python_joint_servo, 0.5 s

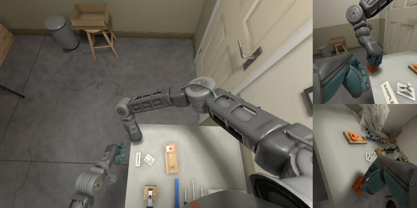R joints 57 9 -101 61 105 -76 -136, 373 12 26, 0 20 -98, -100 1 0, 2, tips 16 36 124, 16 61 124, 7 44 65, -10 42 58. L joints -16 40 -31 118 35 -39 19, 319 96 76, -17 -39 -91, -92 40 0, 0, tips 18 -38 106, 19 -54 108, 7 -44 65, -10 -42 58. Torso joints 486. Base. Camera 209 -28 844, 31 -18 -93, -50 -87 0
right.servo_j([0.988, 0.156, -1.757, 1.071, 1.827, -1.322, -2.373])
right.gripper.move(0.002)
right.move_thumb(0.016, 0.036, 0.124)
right.move_index(0.016, 0.061, 0.124)
right.move_middle(0.007, 0.044, 0.065)
right.move_ring(-0.010, 0.042, 0.058)
left.servo_j([-0.278, 0.696, -0.545, 2.063, 0.618, -0.688, 0.339])
left.gripper.move(0.000)
left.move_thumb(0.018, -0.038, 0.106)
left.move_index(0.019, -0.054, 0.108)
left.move_middle(0.007, -0.044, 0.065)
left.move_ring(-0.010, -0.042, 0.058)
torso.move(0.486)
base.move(0.000, 0.000, 0.000)

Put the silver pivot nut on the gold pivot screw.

right.servo_j([0.986, 0.156, -1.759, 1.070, 1.825, -1.320, -2.374])
right.gripper.move(0.000)
right.move_thumb(0.015, 0.039, 0.123)
right.move_index(0.016, 0.057, 0.124)
left.servo_j([-0.106, 0.786, -0.623, 1.769, 1.556, -0.527, -0.181])
left.move_thumb(0.019, -0.042, 0.104)
left.move_index(0.020, -0.050, 0.106)
left.move_ring(-0.010, -0.041, 0.058)
